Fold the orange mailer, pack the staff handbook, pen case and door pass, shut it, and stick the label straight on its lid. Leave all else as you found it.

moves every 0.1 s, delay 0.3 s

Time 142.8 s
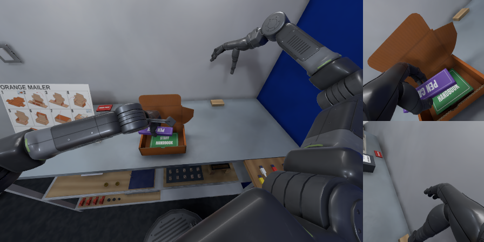C546 R549560401480597517427474564096t515486622i521607624m504608624r487608621l472606602e605544311 L474608338500600508499508400034t515480624i523431625m506431625r490457556l478458551e401563273 E473544

L500501500
L499499498500500500500
hold
L500501499
L501515501
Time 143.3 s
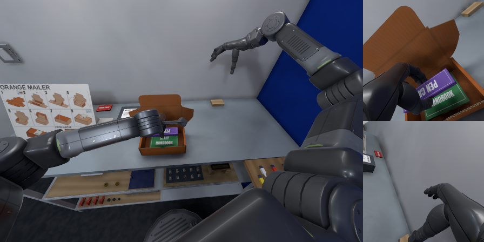C546 R549560400480597517427474564096t515486622i521607624m504608624r487608621l472606602e605544311 L477614340499600509507509401034t515480624i523431625m506431625r490457556l478458551e406566276 E473544

L501530504
L500537503
L500535501e505518499
L500525499
L500515499
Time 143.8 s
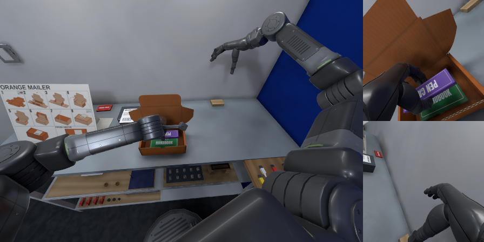C546 R549560401480597517428474564096t515486622i521607624m504608624r487608621l472606602e605544311 L477624341499600509507509401034t515480624i523431625m506431625r490457556l478458551e408573276 E473544

L499507499
L499504498
hold
hold
hold
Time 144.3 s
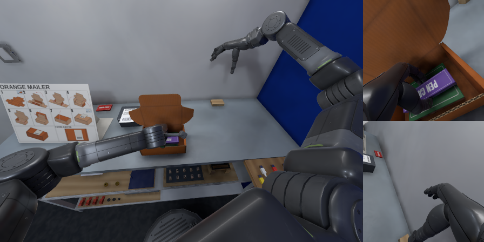C546 R549560400480597517427474564096t515486622i521607624m504608624r487608621l472606602e605544311 L478633341499600509507509401034t515480624i523431625m506431625r490457556l478458551e409577275 E473544

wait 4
Lt500490498i500505499m500505498
Lt499500500i500501500m500501500
Lt500501500i500499500m500499500
Lt500501500i500498500m500498500
L500498498t501501500i500497500m500497500
Lt500502500i500497500m500497500
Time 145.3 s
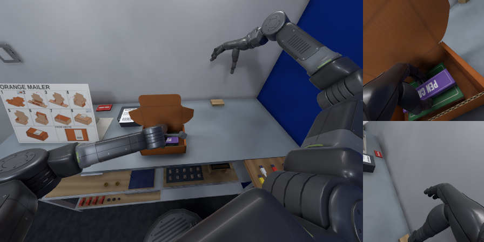C546 R549560400480597517427474564096t515486622i521607624m504608624r487608621l472606602e605544311 L477633341499600509507509401036t515483624i524431625m506431625r490457556l478458551e409577275 E473544

Lt500507500i500491500m500491500r500502504l500501503
Lt500505500r500501503
L499499499t500502500r500502507l501502506
Lt500499500r500500504
L499496499i500499500r500500504l500500503
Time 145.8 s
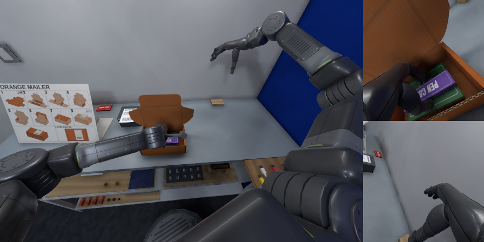C546 R549560400480597517427474564096t515486622i521607624m504608624r487608621l472606602e605544311 L478633341499600509507509401048t515487624i524424626m506424625r490458558l478459552e409577275 E473544

L500492499r500500502l500500502
L500484499r500500502l500500502
L500474499l501501502
L499466498r500500502e499479504
L499462496r500501501
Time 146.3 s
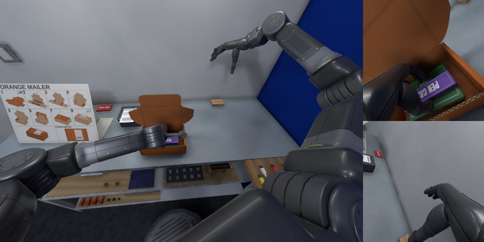C546 R549560400480597517427474564096t515486622i521607624m504608624r487608621l472606602e605544311 L478631341499600509507509401052t515487624i524420625m506420625r490459564l478460558e408575275 E473544

L492466487r500501501
L478476474
L464484466500501500500
L456487466501503500500e455491467
L452489469502505500500e454490460
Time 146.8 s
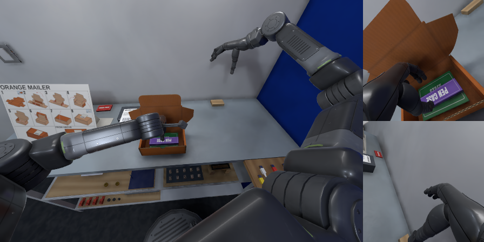C546 R549560401480597517428474564096t515486622i521607624m504608624r487608621l472606602e605544311 L475615338499600509507509401052t515487624i524420625m506420625r490459566l479461560e402567273 E473544

L451490472503507500500e455492453
L450492475503509500500e457494446
L448492477503509500500e461495441
L448496481503509500500e467495440
L449501486503508500500e475497443
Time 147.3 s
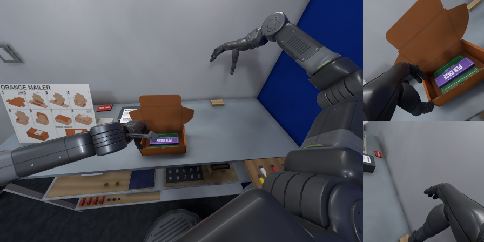C546 R549560401480597517427474564096t515486622i521607624m504608624r487608621l472606602e605544311 L453609323500599513499513401052t515487624i524420625m506420625r490460566l479461560e379563251 E473544

L460503492502505500500e485498459
L478502496501502500500
hold
hold
R500499499
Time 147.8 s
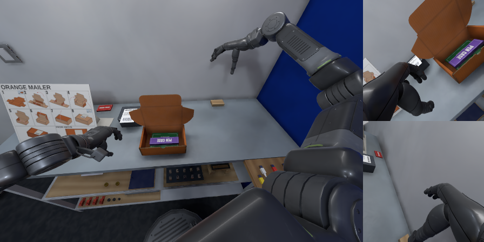C546 R549560401480597517427474564096t515486622i521607624m504608624r487608621l472606602e606544311 L429609316503598517487517402052t515487624i524420625m506420625r490460566l479461560e368562228 E473544

hold
hold
hold
Ri501500500r500492501l500499501
Rt500501500i502499500m501499500r500463497l502479507
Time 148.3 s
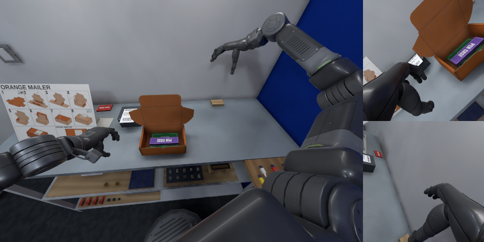C546 R549560401480597517428474564096t515486622i521607624m504608624r487608621l472606602e605544311 L429609316503598517486517402052t515487624i524420625m506420625r490460566l479461560e368562228 E473544

Ri503499501m502499501r502436472l505447499
Rr502445451l507436471
Rr502470450l505457454
Rm500499500r501494470l502484461
Rl500499484
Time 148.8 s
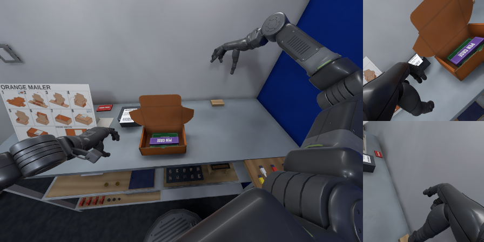C546 R549560401480597517428474564096t515488623i524605625m506607625r489542585l478544590e605544311 L429609316503598517486517402052t515487624i524420625m506420625r490460566l479461560e368562228 E473544

hold
Rl501500498
hold
B502503503
Rl500500498 B506512511
B512524522
B518537533
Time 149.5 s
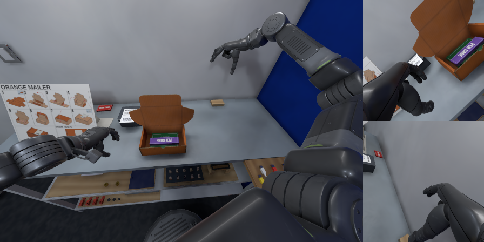C546 R549560401480597517428474564096t515487622i524605624m506606625r490540567l479538562e605544311 L429609316503598517486517402052t515487624i524420625m506420625r490460566l479461560e367562227 E473544

Rl500501499 B523547541
B526553547
B527556550
B526555549
L504497499 B525551545
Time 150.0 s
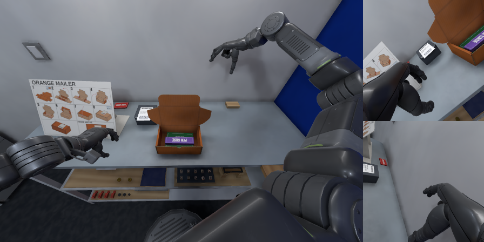C546 R548560400480597517427474564096t515487622i524605624m506606625r490540567l478539560e605544311 L428609316503598517487517402052t515487624i524420625m506420625r490460566l479461560e367562226 E473544

B521542538
B516533530
B510521519
B505509509
B507506507
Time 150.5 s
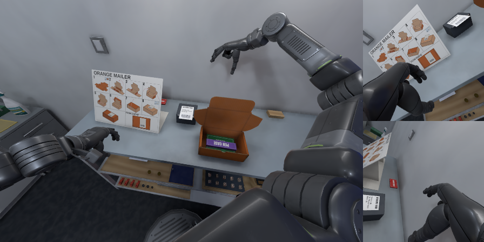C546 R550560400481597517427474564096t515487622i524605624m506606625r490540567l478539559e605544311 L430609316503598517487517402052t515487624i524420625m506420625r490460566l479461560e368562226 E473544

B515512515
B526523527
B535533536
B542540543
B545544547
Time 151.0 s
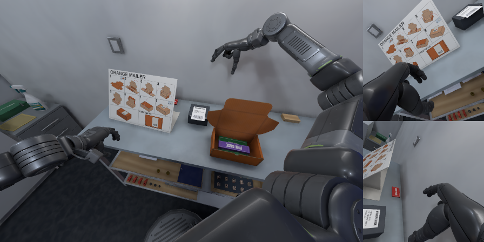C546 R549560401479596517428473564096t515487622i524605624m506606625r490540567l478539559e599544314 L428608317501598518486518403052t515487624i524420625m506420625r490460566l479461560e362562228 E473544

B545543547
B543542545
B539537541
B532530534
B523521525
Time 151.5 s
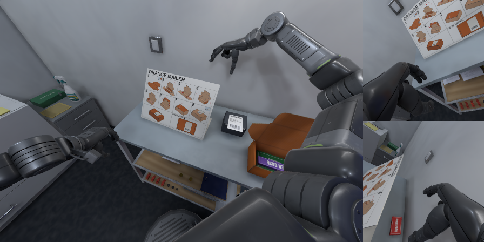C546 R549560401481597517427474564096t515487622i524605624m506606625r490540567l478539559e602544313 L429609316503599517487517402052t515487624i524420625m506420625r490460566l479461560e366562226 E473544

B514513515
hold
hold
hold
hold
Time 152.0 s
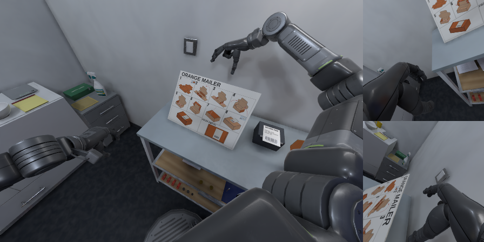C546 R550560400481597517427474564096t515487622i524605624m506606625r490540567l478539559e608544310 L430609315503598517486517402052t515487624i524420625m506420625r490460566l479461560e370562227 E473544

hold
hold
hold
hold
hold
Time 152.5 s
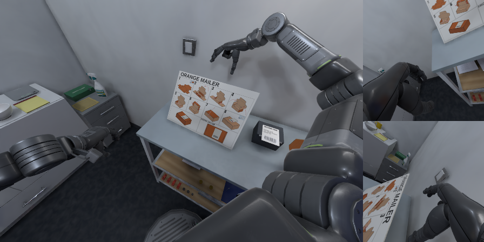C546 R549560401480597517427474564096t515487622i524605624m506606625r490540567l478539559e605544311 L429609316503598517486517402052t515487624i524420625m506420625r490460566l479461560e368562227 E473544

hold
L499499499
hold
hold
hold
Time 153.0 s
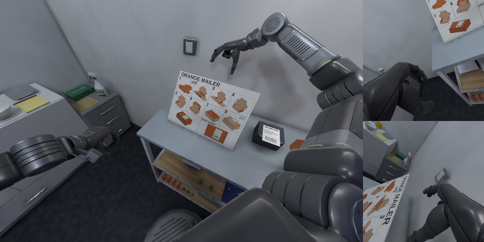C546 R549560401480597517428474564096t515487622i524605624m506606625r490540567l478539559e605544311 L429609316503598517486517402052t515487624i524420625m506420625r490460566l479461560e368562228 E473544

E490498
E465494
E431487
E399482
E379478
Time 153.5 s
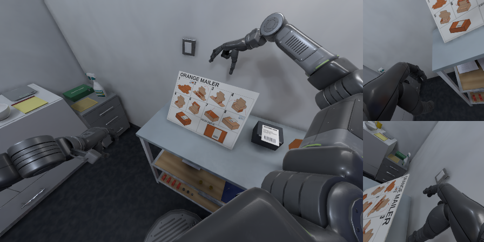C546 R542561403480597516425474561096t515487622i524605624m506606625r490540567l478539559e602544315 L425609313502598517490517402052t515487624i524420625m506420625r490460566l479461560e368562222 E471544

E377478
E391480
E422486
hold
hold
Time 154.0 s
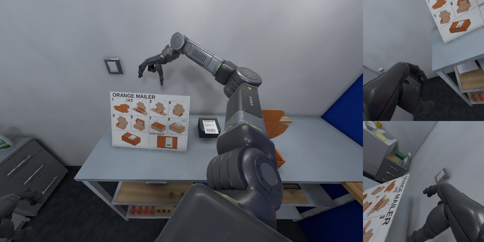C539 R440563398474597503404474510096t515487622i524605624m506606625r490540567l478539559e538547357 L391612259492598515545517413052t515487624i524420625m506420625r490460566l479461560e392564152 E438538

hold
hold
hold
hold
hold
hold
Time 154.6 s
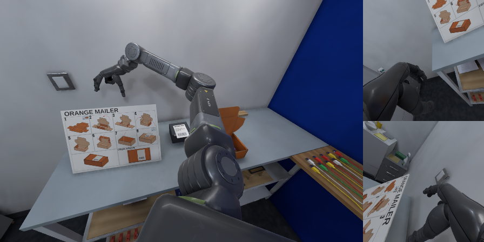C537 R415564387474597499404474495096t515487622i524605624m506606625r490540567l478539559e518547361 L387612242490598514558517420052t515487624i524420625m506420625r490460566l479461560e405565136 E429536

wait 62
R516502511504496496500
R532506524507491493500
R541507531509489491500
R542507531509489491500
R542507531509489490500
R540510529509490491500
R534521524506493494500
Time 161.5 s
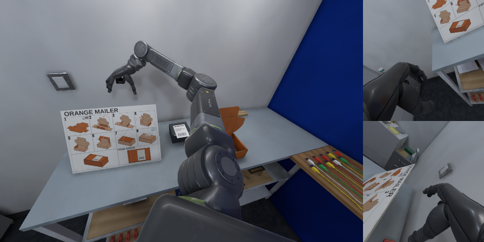C537 R430567399485599507403486480096t515487622i524605624m506606625r490540567l478539559e519548361 L387612242490598514558517420052t515487624i524420625m506420625r490460566l479461560e405565136 E429536

R529534518503497497500
R526543515
R524544514
R517546510
R508549506
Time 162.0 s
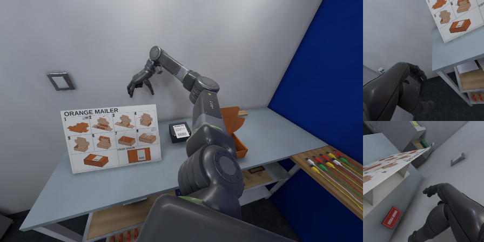C537 R447581411492599514405497469096t515487622i524605624m506606625r490540567l478539559e524553361 L387612242490598514558517420052t515487624i524420625m506420625r490460566l479461560e405565136 E429536

R499551502
R494551501
R487550498e488502502 Le499500501
R482547496
R476543495
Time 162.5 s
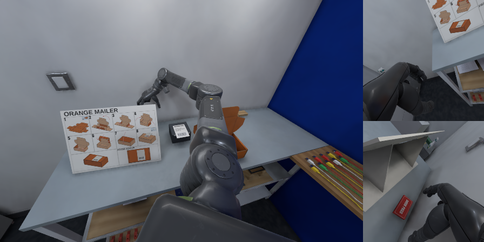C537 R451607415493599514405497469096t515487622i524605624m506606625r490540567l478539559e527558361 L387612242490598514558517420052t515487624i524420625m506420625r490460566l479461560e404565136 E429536

R476542493
R483526495
R494509497
hold
hold
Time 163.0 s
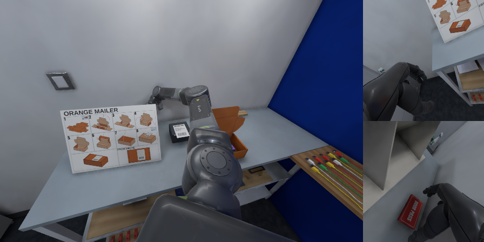C537 R441629413493599514405498469096t515487622i524605624m506606625r490540567l478539559e516560362 L387612242490598514558517420052t515487624i524420625m506420625r490460566l479461560e405565136 E429536

hold
hold
hold
R499498498
hold
hold
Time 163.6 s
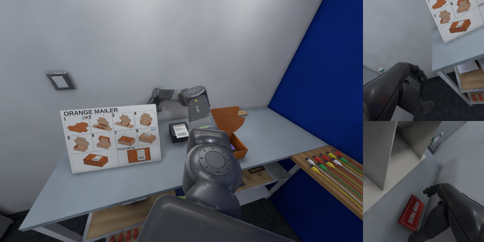C537 R440629413492599514405497469096t515487622i524605624m506606625r490540567l478539559e516560362 L387612242490598514558517420052t515487624i524420625m506420625r490460566l479461560e405565136 E429536

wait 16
R497509498
R494519497
R493523498
R495519499500501500500
R497515499
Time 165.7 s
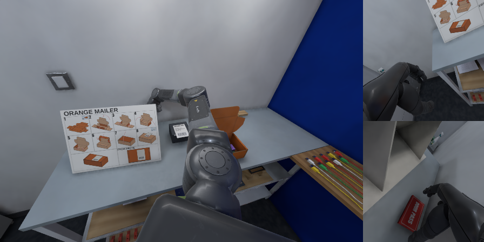C537 R439631412492599514405497469096t515487622i524605624m506606625r490540567l478539559e514562362 L387612242490598514558517420052t515487624i524420625m506420625r490460566l479461560e405565136 E429536

R500511499
R501507499e499509499
R501504499
hold
hold
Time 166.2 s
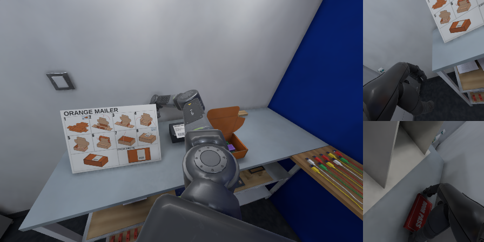C537 R437641412493599514405497470096t515487622i524605624m506606625r490540567l478539559e511566362 L387612242490598514558517420052t515487624i524420625m506420625r490460566l479461560e405565136 E429536

hold
hold
Rt501501500
hold
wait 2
Rt501501500
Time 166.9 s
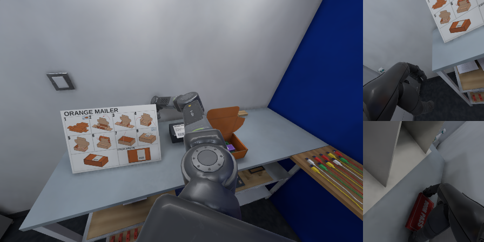C537 R437641412493599514405498470096t515488622i524606624m506606625r490540567l478539559e510567362 L387612242490598514558517420052t515487624i524420625m506420625r490460566l479461560e405565136 E429536

Rt501502500
Rt501504501
Rt501505502
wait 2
Rt501504500
Rt501503500
hold
Rt502504501
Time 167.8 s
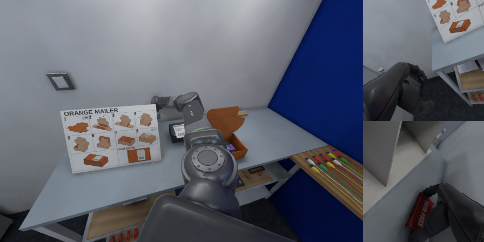C537 R438641413493599514405498470096t515489623i524606624m506606625r490540567l478539559e510567362 L387612242490598514558517420052t515487624i524420625m506420625r490460566l479461560e405565136 E429536

Rt500514503i500491501m500495500
R499500498500500500500
R499500498500500499500t500513502m500495500
Ri500493500m500495500
Rt501502501i500498501m500495500
Rt501504501i500496501m500499500
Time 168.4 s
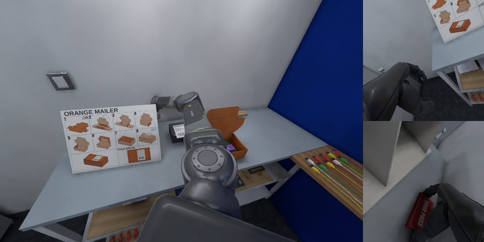C537 R438641413494599515405498470091t514494624i524600625m506602625r490540567l478539559e510567362 L387612242490598514558517420052t515487624i524420625m506420625r490460566l479461560e404565136 E429536

Rt501511502i500494502m500498501r500500499l501500499
R500498499t501519501i500491501m500495500r500500497l501500497
R501494498t501524501i500489501m500492500
R501488498t501522501i500488501m500491500r500500497
R503481499t501520501r500500497l501501498
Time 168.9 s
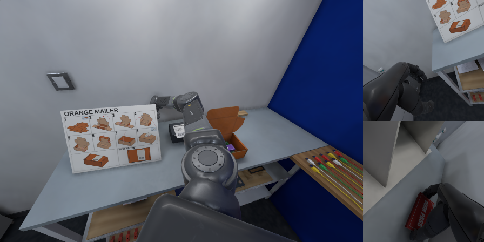C537 R437641413494599514405498470089t514496624i523599625m506600625r490540566l479539559e510567362 L387612242490598514558517420052t515487624i524420625m506420625r490460566l479461560e404565136 E429536

R505476499i499487502l501501498
R507477499r500500497l500501498
hold
Rr500501497l500500498
hold
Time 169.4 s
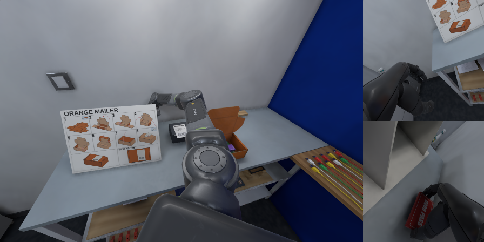C537 R439634412494599514405499470087t514497624i524599625m506600625r490540562l479540555e515563362 L387612242490598514558517420052t515487624i524420625m506420625r490460566l479461560e405565136 E429536

Rr500501497l500501498
R501496499
R511480501
R522461503r500501499l500501499
R525448502
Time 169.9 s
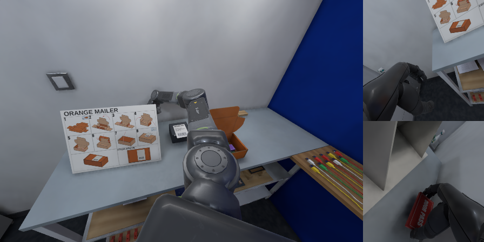C537 R440632412494599514405499470087t514497624i524599625m506600625r490541558l478541552e516563362 L387612242490598514558517420052t515487624i524420625m506420625r490460566l479461560e405565136 E429536

R521446499
R515445498r500501499
R511443496
R504444491500499500500
R497445486500498500500
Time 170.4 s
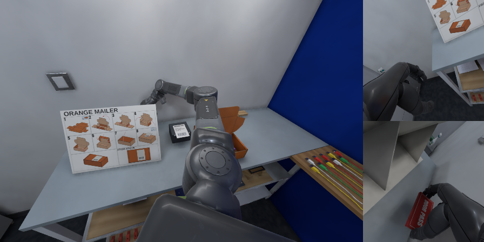C537 R449611413494599515405499470087t514497624i524599625m506600625r490542557l478542551e527559361 L387612242490598514558517420052t515487624i524420625m506420625r490460566l479461560e404565136 E429536

R490448480500497500500
R485450475500496500500
R481457468500495499500e489488500
R478463462500494499500e489488501
R476467458500494500500e489489501
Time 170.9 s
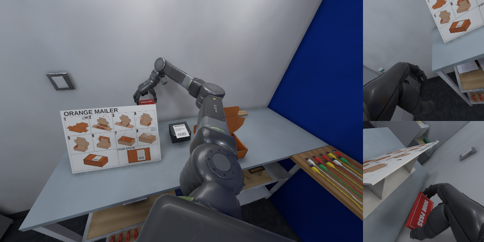C537 R448583407493599515406498467087t514497624i524599625m506600625r490543556l478542551e527555361 L387612242490598514558517420052t515487624i524420625m506420625r490460566l479461560e404565136 E429536

R477470459500494500500
R485479473500495500500
R494491488
hold
hold
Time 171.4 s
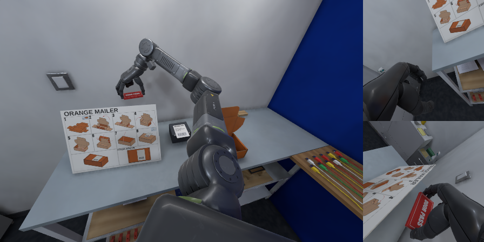C537 R437566388492599514409499458087t514497624i524599625m506600625r490543556l478542551e522550361 L387612242490598514558517420052t515487624i524420625m506420625r490460566l479461560e405565136 E429536

hold
hold
hold
hold
hold
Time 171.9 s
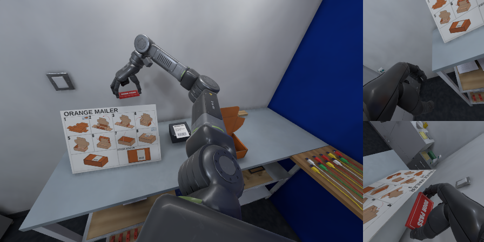C537 R437565387492599514410499457087t514497624i524599625m506600625r490543556l478542551e522550361 L387612242490598514558517420052t515487624i524420625m506420625r490460566l479461560e405565136 E429536

B499499497
B494495487
B486490472
B479485456
B473482443
B468479434
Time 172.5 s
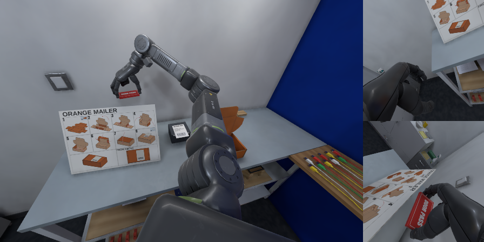C537 R437565387493599514410500457087t514497624i524599625m506600625r490543556l478542551e526550362 L388613243490599514558517420052t515487624i524420625m506420625r490460566l479461560e406565138 E429536

B464477429
B465477429
R499498497500500500500 B467478431
B471480438
B475483448
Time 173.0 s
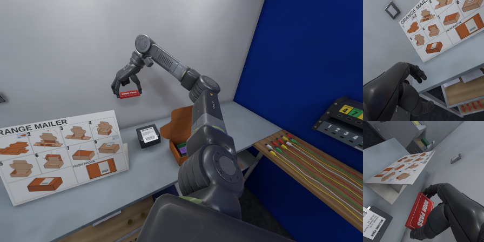C538 R437565387492599514410499457087t514497624i524599625m506600625r490543556l478542551e528550361 L387612242490598514558517420052t515487624i524420625m506420625r490460566l479461560e404565139 E429536

R498499498 B482488462
B489493478
B496496489
B497494488
Rt500520501 B494487475
